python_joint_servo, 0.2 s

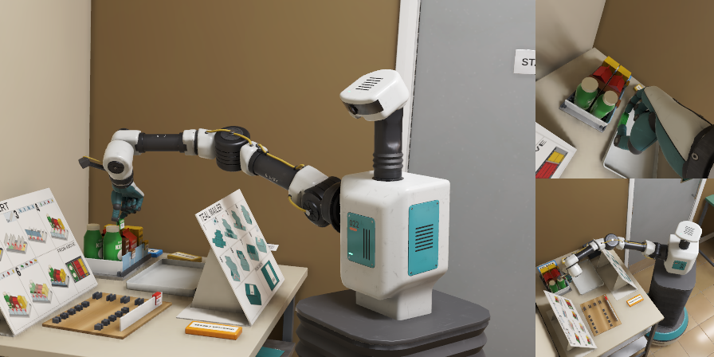R joints -16 110 48 -98 87 -81, 298 -765 1032, 6 -5 -100, -71 -71 -1, 15, tips 18 26 107, 17 67 108, 6 45 62, -10 43 56, -22 42 51. Torso joints 286. Base. Camera 1167 1116 1470, -59 -80 -14, -81 59 5
arm.servo_j([-0.287, 1.921, 0.834, -1.717, 1.526, -1.412])
arm.gripper.move(0.015)
arm.move_thumb(0.018, 0.026, 0.107)
arm.move_index(0.017, 0.067, 0.108)
arm.move_middle(0.006, 0.045, 0.062)
arm.move_ring(-0.010, 0.043, 0.056)
arm.move_little(-0.022, 0.042, 0.051)
torso.move(0.286)
base.move(0.000, 0.000, 0.000)

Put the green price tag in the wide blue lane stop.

arm.servo_j([-0.292, 1.920, 0.797, -1.725, 1.505, -1.456])
arm.gripper.move(0.000)
arm.move_thumb(0.017, 0.031, 0.104)
arm.move_index(0.018, 0.060, 0.105)
